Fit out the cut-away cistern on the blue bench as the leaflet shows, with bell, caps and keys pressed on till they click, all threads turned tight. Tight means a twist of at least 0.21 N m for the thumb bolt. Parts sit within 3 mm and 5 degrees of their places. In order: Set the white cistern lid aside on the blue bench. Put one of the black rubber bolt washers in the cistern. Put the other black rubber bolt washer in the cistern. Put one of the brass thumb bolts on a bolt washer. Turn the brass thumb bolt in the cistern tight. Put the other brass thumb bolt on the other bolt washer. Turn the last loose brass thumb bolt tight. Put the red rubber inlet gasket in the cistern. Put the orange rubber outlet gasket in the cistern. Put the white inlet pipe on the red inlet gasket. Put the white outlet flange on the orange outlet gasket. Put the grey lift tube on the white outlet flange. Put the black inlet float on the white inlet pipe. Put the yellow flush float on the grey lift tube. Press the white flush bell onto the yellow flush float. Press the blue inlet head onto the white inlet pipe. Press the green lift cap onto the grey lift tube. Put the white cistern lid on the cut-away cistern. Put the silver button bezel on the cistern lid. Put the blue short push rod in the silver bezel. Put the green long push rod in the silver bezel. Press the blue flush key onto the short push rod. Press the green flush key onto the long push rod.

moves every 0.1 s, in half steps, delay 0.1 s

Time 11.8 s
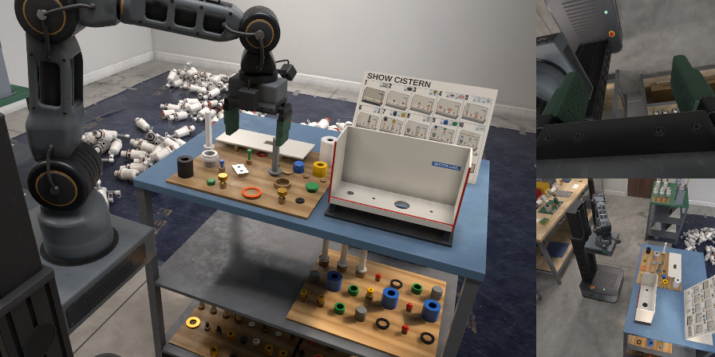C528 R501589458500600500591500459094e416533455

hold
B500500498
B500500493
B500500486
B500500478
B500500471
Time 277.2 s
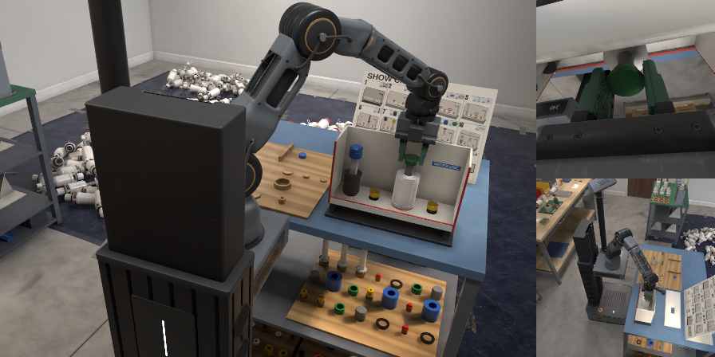C528 R597627516501600500592499462039e524545486

R502502501500500500500
hold
hold
hold
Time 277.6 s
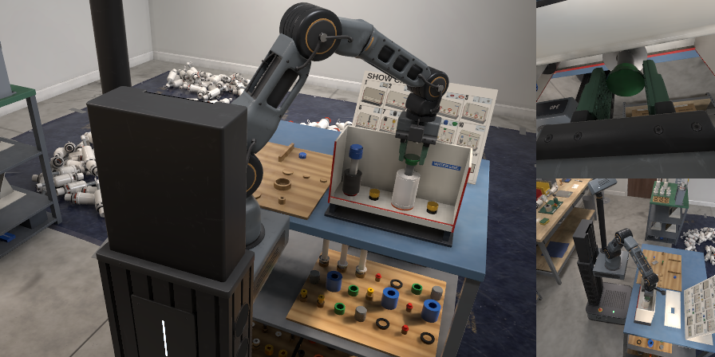C528 R597627516501600500592500462039e524545486

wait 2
R498500501499500502510
R498494501
R500476500
R502452501
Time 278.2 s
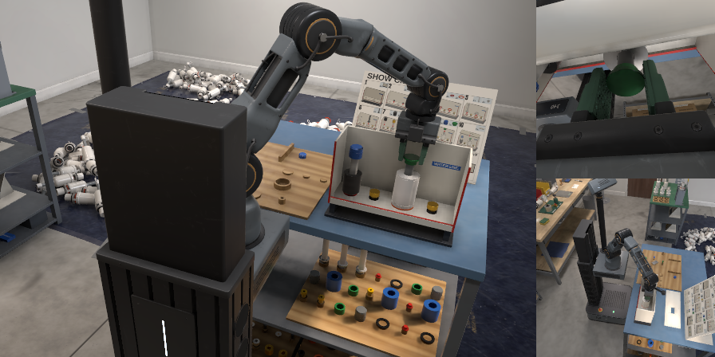C528 R597627516500600500592500462039e524545486

R505430506500496500500
R508424515500492500500
R512446522500480500500
R517474526500470500500
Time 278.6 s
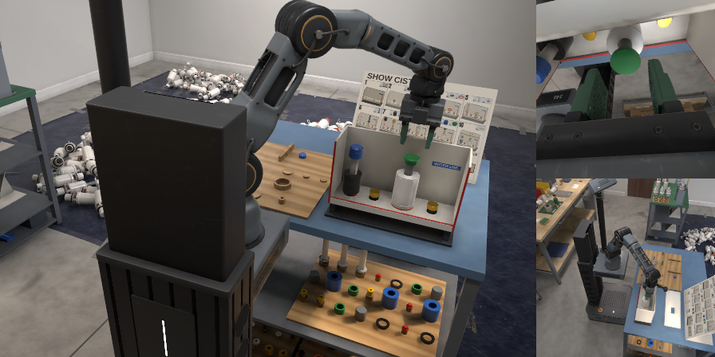C528 R598614518500600500593500464049e522543485

R520494531500464500500
R523498534500462500500
R522500538500462500500
R525502536502462501500
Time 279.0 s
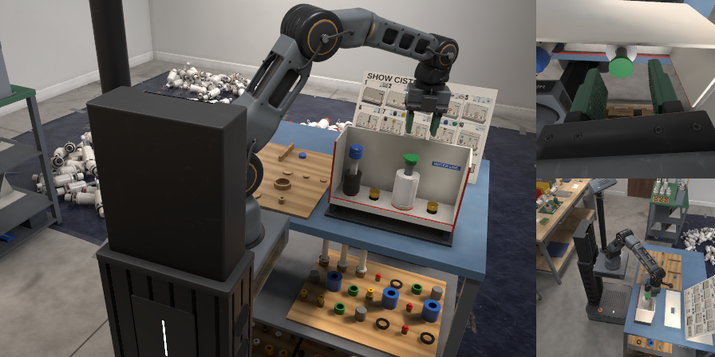C528 R602610524500600500599500488049e526546488

R523502536502462501500
R523500536500462500500
R522502538500462500500
R523504536500464500500
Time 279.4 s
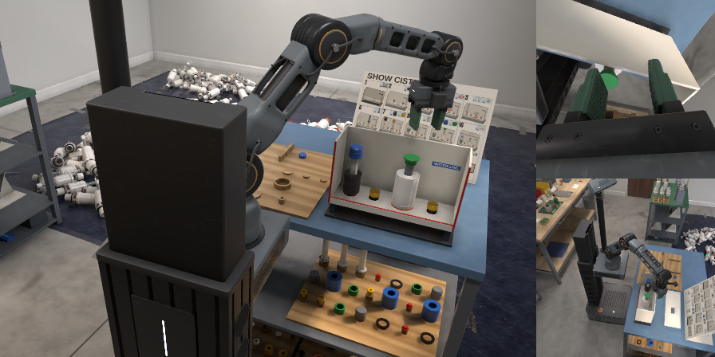C528 R606610532500600500599500516049e531551493

R520506533500464500500
R518508532500462500500
R516510532500462500500
R514514531500462500513
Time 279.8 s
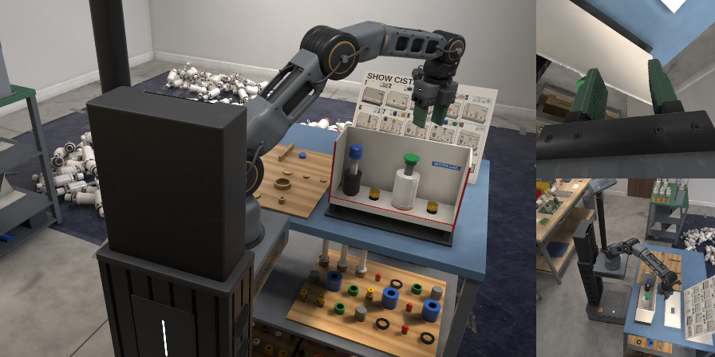C528 R610612539499600500591501542049e537558498

R513522533502464501500
R511534539502464501500
R507558546500462500500
R500578548500462500500
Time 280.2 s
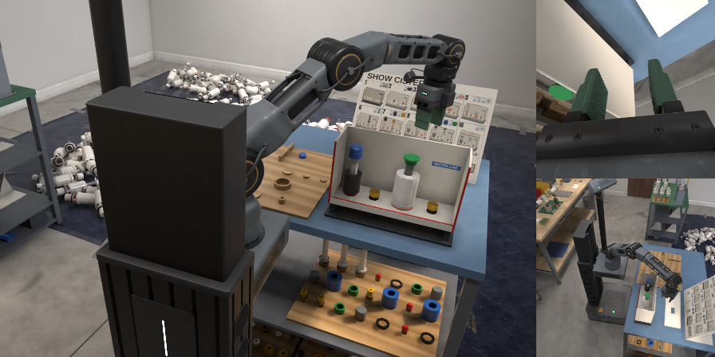C528 R613616546499600500576501565052e541565502

R493594546501464498500
R488600540501466498500
R485604537500464500500
R485606535502466501500
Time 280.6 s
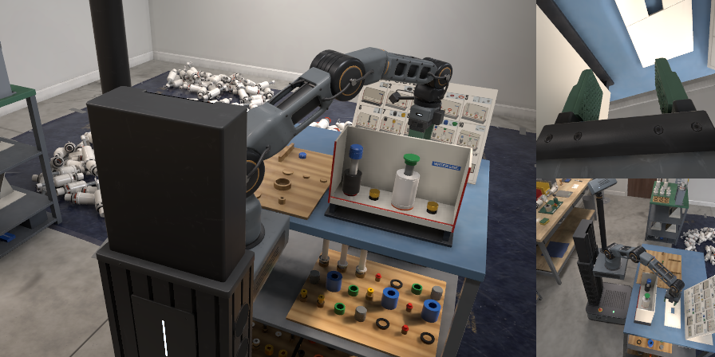C528 R612635555500600500556501583062e543573508

R488608528502474501500
R491602518500484500500
R495584511500492500500
R499558504
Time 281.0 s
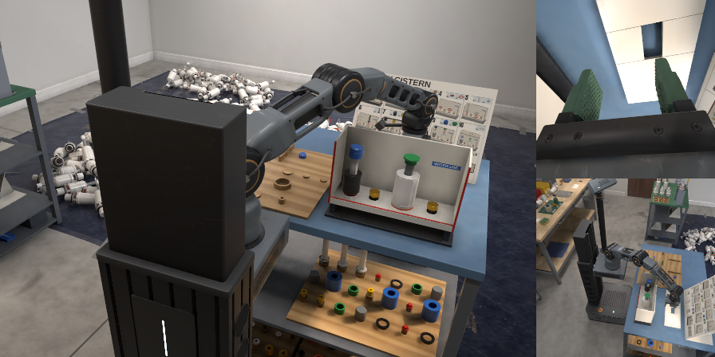C528 R609657561499600499539501592062e545582513

R500530500
hold
R500500500
hold
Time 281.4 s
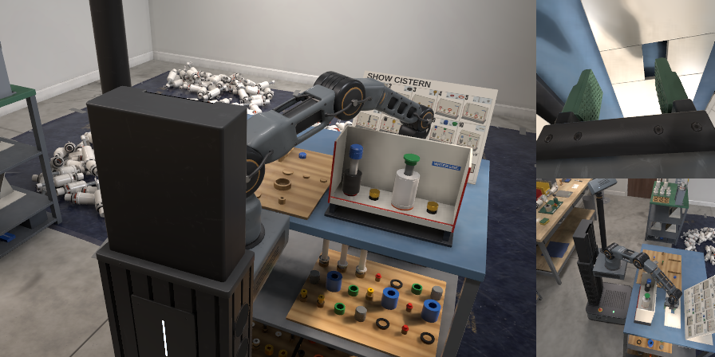C528 R609665562499600500538501592062e546586514

R500502500
R502510499501500498500
R504518495
R504524495501500498500
R501526498
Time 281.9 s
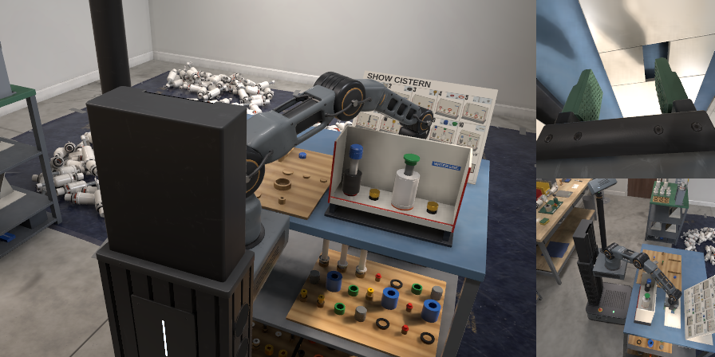C528 R610667562500600500538500592062e546586514

R500526500
R500524500
R500514500
hold
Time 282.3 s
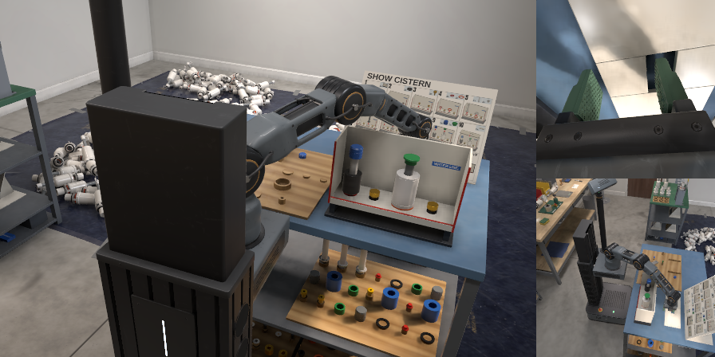C528 R610672561500600500538500592062e547589515

hold
R500500500500500500474
hold
hold
hold
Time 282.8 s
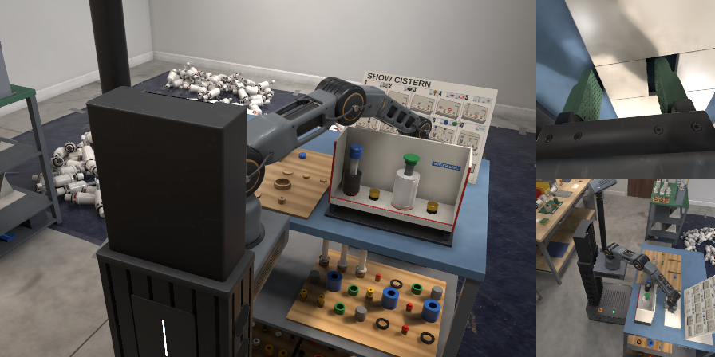C528 R610673561500600500538500592057e547589515

hold
hold
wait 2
R500478500
R500454500
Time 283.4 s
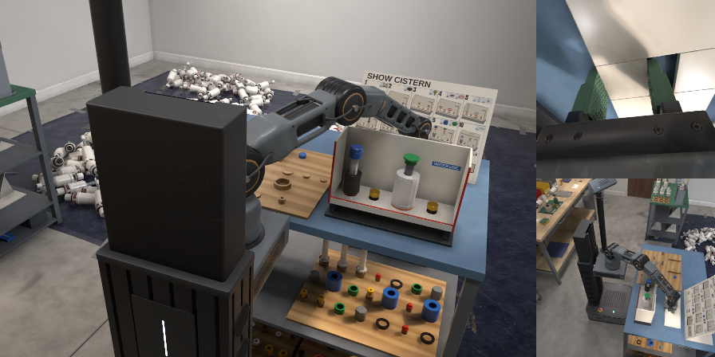C528 R610673561500600500538500592046e547589515

R500420500
R500398500
R500386500
R500386500
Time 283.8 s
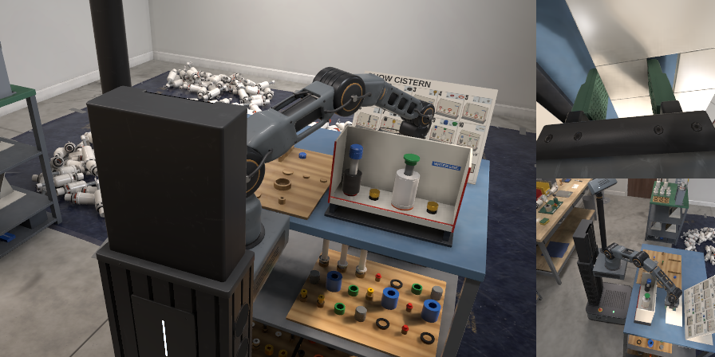C528 R610659561500600500538500592046e545582513

R500388500
R499390496
R497392482
R496400463
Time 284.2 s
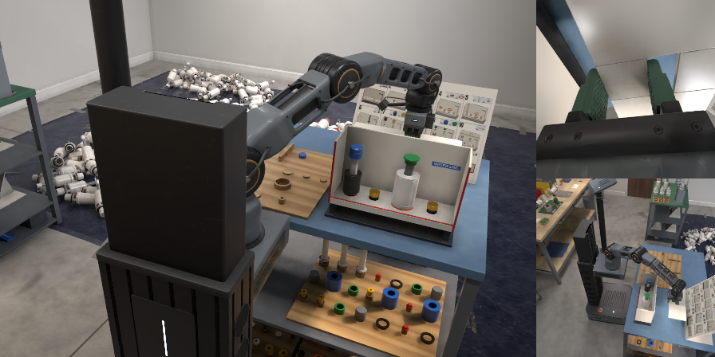C528 R610635561500600500538500592046e542574511

R493412439
R488428419
R486446406
R486458400
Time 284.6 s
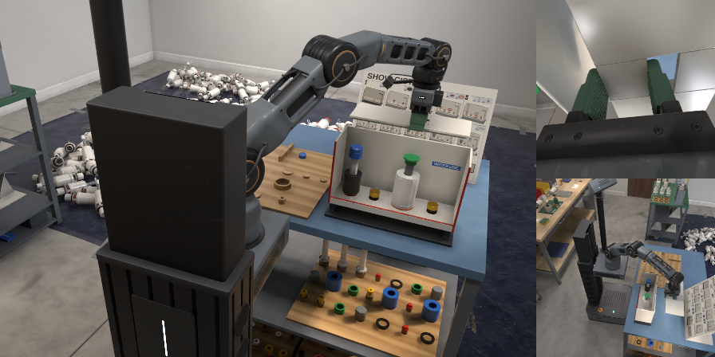C528 R608617549501600500538500592046e537561503

R485466395
R487472402499500502500
R490492428
R494512457
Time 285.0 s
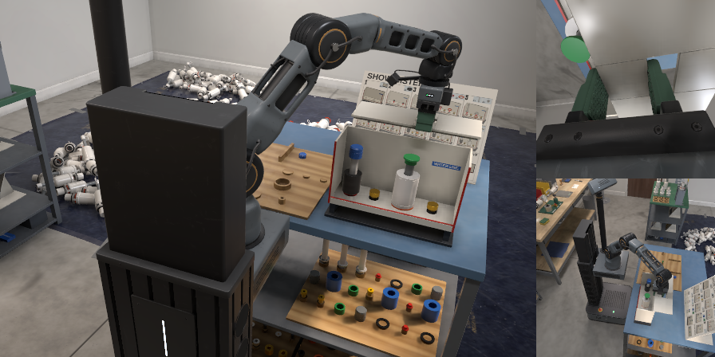C528 R606610529500600500538500592046e530549491

R497514482
R500506494
hold
hold
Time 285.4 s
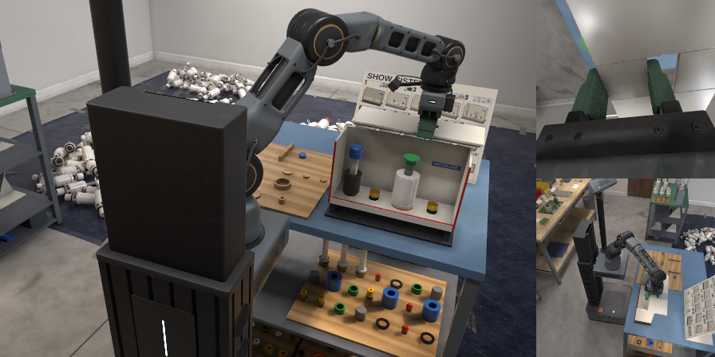C528 R605612523500600500538500592046e528548488

R488498484501500498500
R476498468
R468498453499500498500
R465500448499500498500
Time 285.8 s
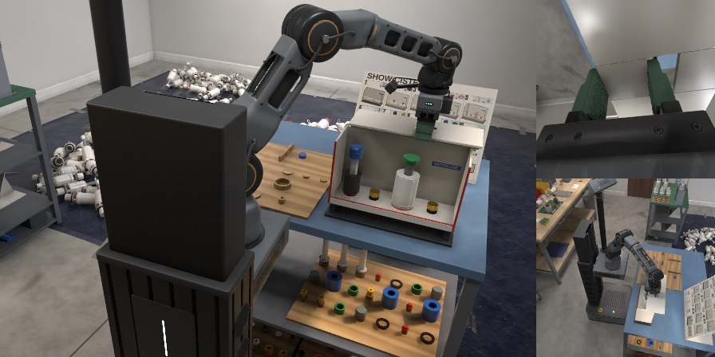C528 R602612518501600500538500592046e525545487

R463500447499498498500
R464502452
R476510468501500498500
R488518484
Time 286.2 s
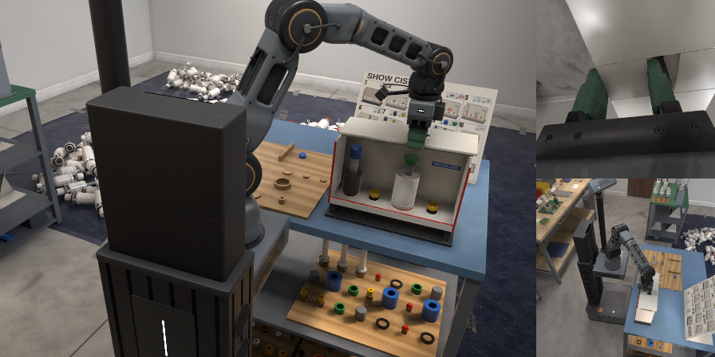C528 R595612508503600499537500593046e517540481

R495516494
R496512501
R495506503
R493504504
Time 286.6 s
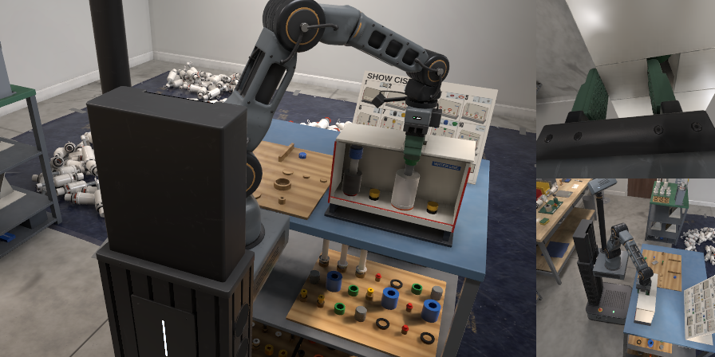C528 R593616507504600499538500593046e516539480

R495502503501500502500
R498504501501500504500
R498506501503500505500
R499506502
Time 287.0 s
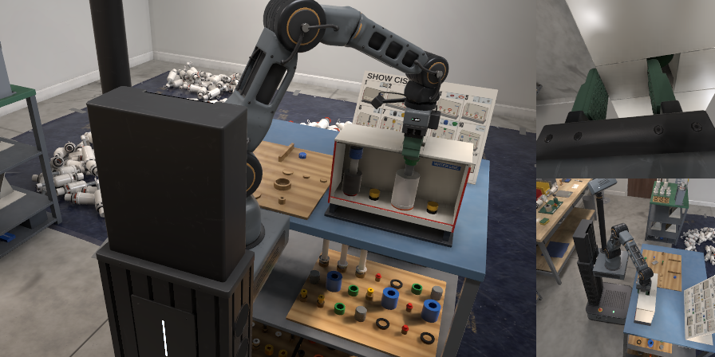C528 R593617507502600499537500593046e516539480

R499506502501500502500
R501504502
R502502501
hold
hold
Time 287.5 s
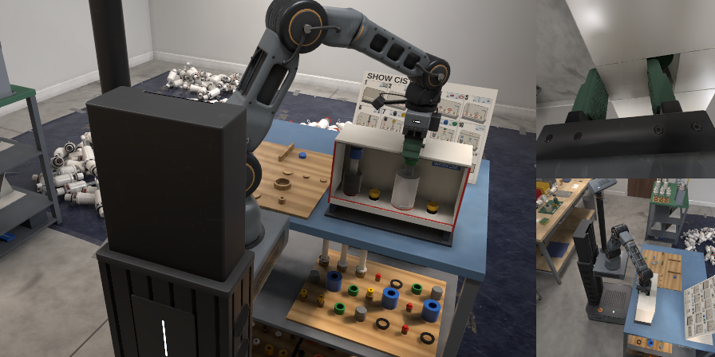C528 R593618508500600500537500593046e517540481

hold
R500498500500500500500
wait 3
R500502500500500500510
R500500500500500500509
R500480500
R494460505
R470462531501494498500
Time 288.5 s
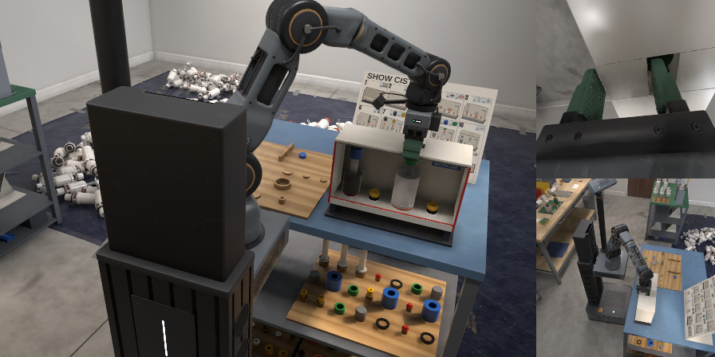C528 R593617508500600500537500593056e517540480

R443478560500486500500
R425492576500482500500
R420498579500480500500
R418500580500480500500
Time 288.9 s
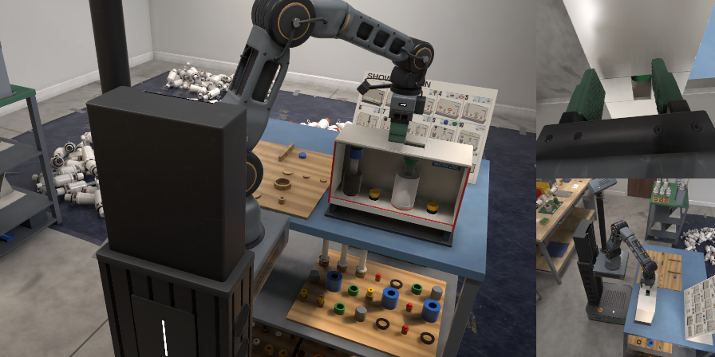C528 R583611518501600500530500595055e510537481

R419500583499480502500
R420500581499480502500
R420502581499480502500
R417506578500480500500
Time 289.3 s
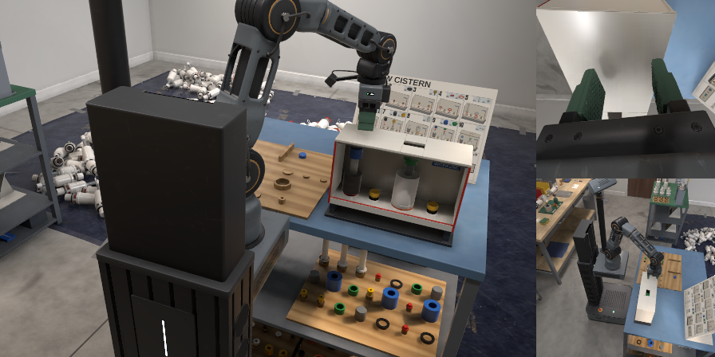C528 R566611534501600500516500599055e503536483

R416514573500480500521
R412526566502480501500
R412538557501482502500
R411552549499482502500
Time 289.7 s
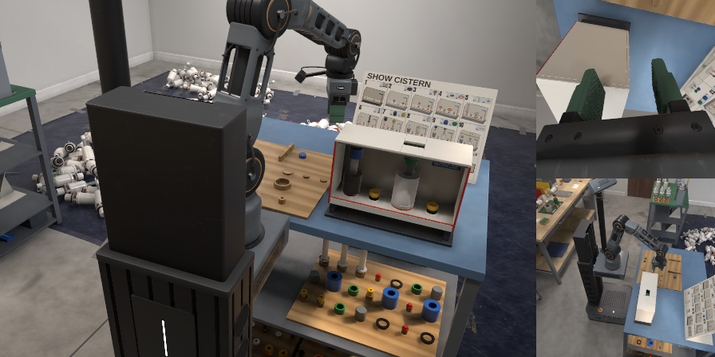C528 R549614550501600500501500600055e499536486

R411560540500484500500
R413566533502484501500
R414568529502484501500
R414570529499484502500
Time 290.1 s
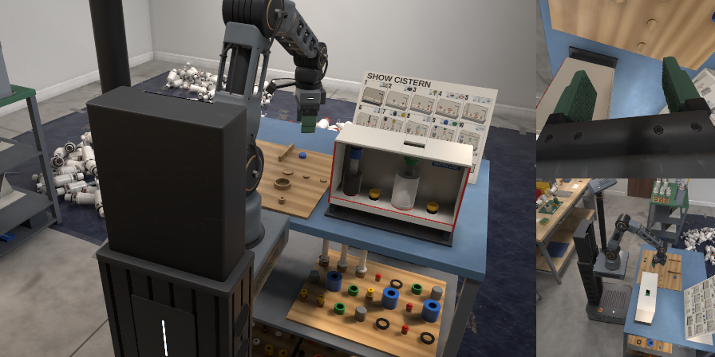C528 R530625558501600500489501599076e497536490

R412570528499484502500
R412570528502484501500
R414570529502484501500
R414568529500484500500
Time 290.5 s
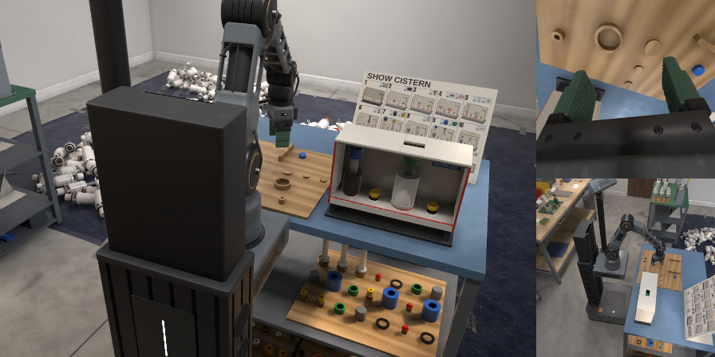C528 R512640564501600500478501598076e494539498

R414568529499484502500
R414568529501484502500
R421568527502486501500
R444562519502490501500
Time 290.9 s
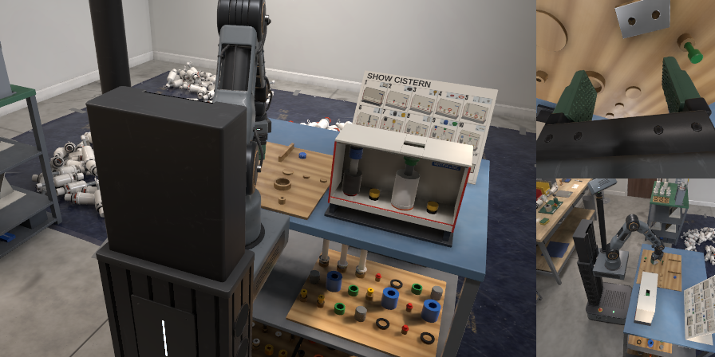C528 R494654570501600499467501594076e489544510

R470550510
R489530503
R498510501
hold
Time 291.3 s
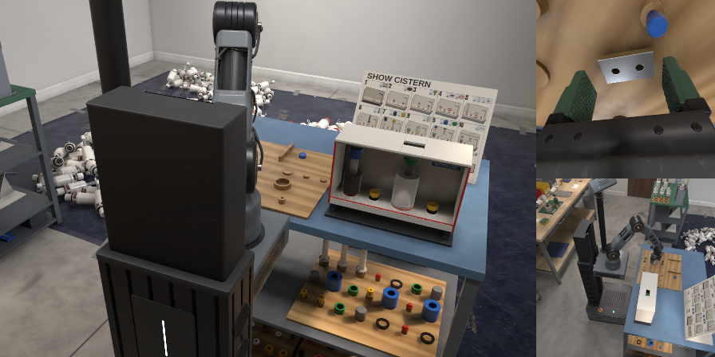C528 R486664572501600500463500593076e486549517

hold
hold
R499510502500498500500
R499520504
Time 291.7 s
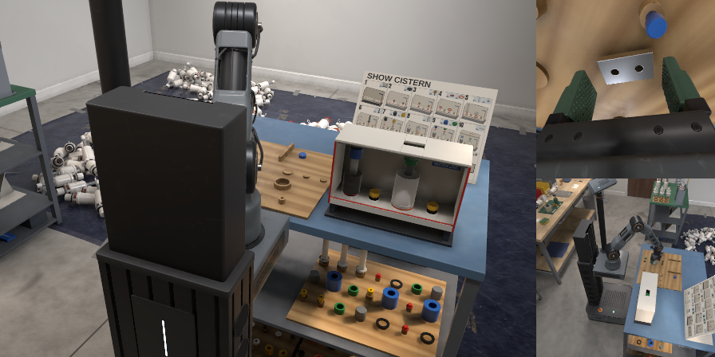C528 R486664573500600500463500593076e486549518

R499526502
R500524500500498500500
R500514500
hold
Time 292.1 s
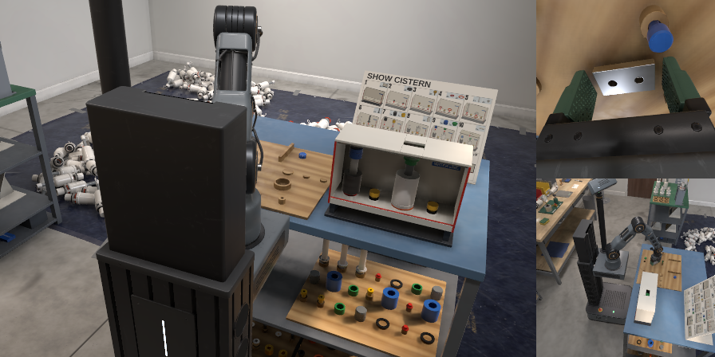C528 R486669573500600500461500592076e486552521

hold
R500500500500500500472
hold
hold
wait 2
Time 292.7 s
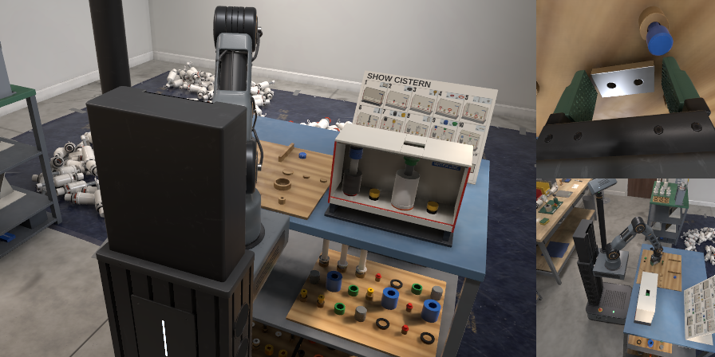C528 R486669573500600500461500592071e486552521

hold
hold
hold
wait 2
R502478499
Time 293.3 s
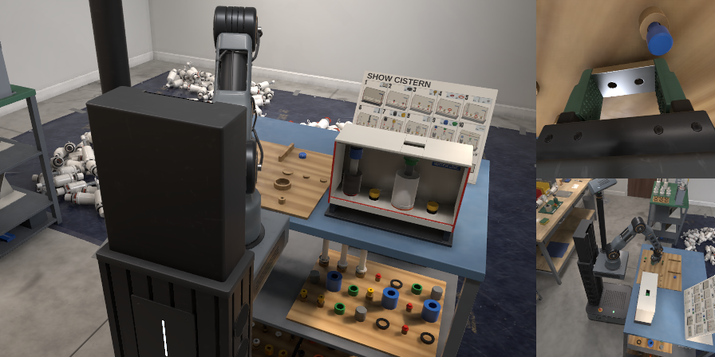C528 R486669573500600500461500592059e486552521

R507454498500504500500
R525438493500516500500
R548438487500526500500
R563438483499534502500
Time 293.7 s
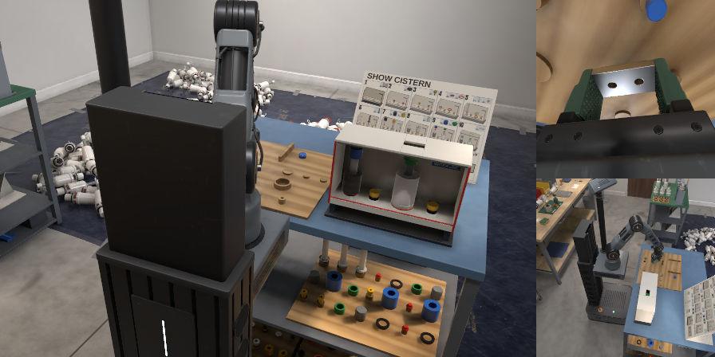C528 R489660572500600500468500595059e487548516

R568438482498538499500
R570438483498538499500
R570438483500538500500
R570440483500538500500
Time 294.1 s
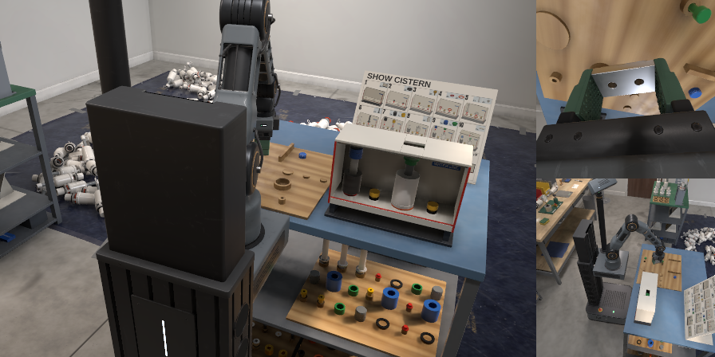C528 R504647568500600500494500600059e492542506

R570440483499538498500
R570440483499538498500
R568440482500538500500
R568440482500538500500
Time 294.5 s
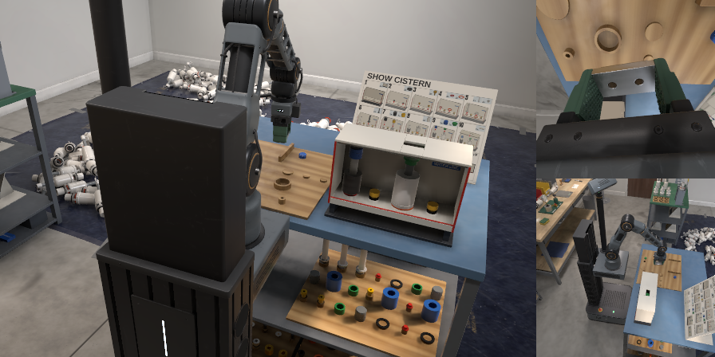C528 R518634565500600500522500598059e495539498

R568440482498536499500
R570440483498536499500
R570440481500538500500
R571442479500538500500
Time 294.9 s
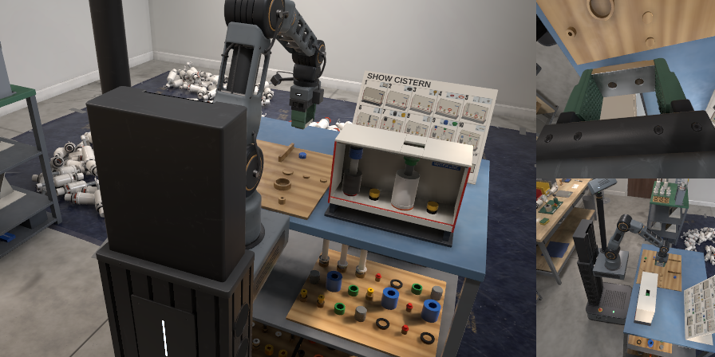C528 R533621561499600500547501588059e497537492

R569444479499538498500
R568452474499538498500
R567462470500538500500
R562472466500536500500
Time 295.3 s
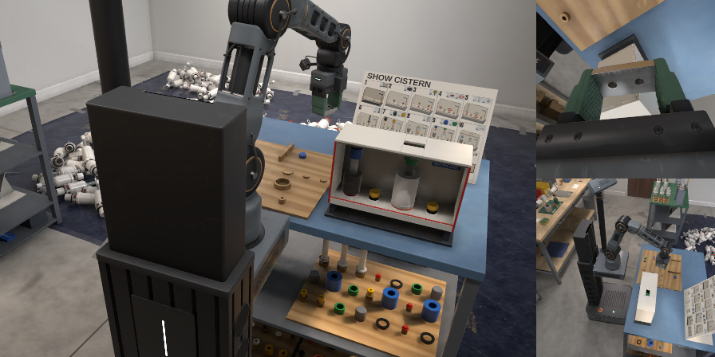C528 R547610556500600500570500572059e500537490

R556480466500536500500
R553486463498538499500
R554490460498538499500
R552496457500538500500
